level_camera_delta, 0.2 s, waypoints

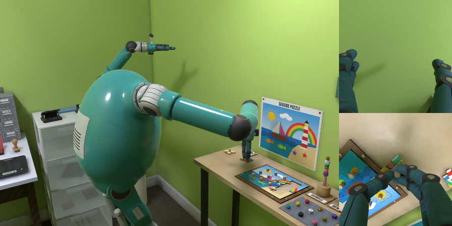R 348 587 1238, -1 100 0, 13 0 99, 2, tips 0 -11 146, 12 8 147, -12 9 147. L -2 117 1793, 96 7 25, 26 -2 -97, 126, tips 0 75 145, 12 -74 147, -12 -74 147. Base. Camera 650, -1 28 96, 100 3 0

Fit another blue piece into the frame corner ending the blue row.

R533500461500497499498t500501500i500499500m500498500 L500500500500500500500 B500500500
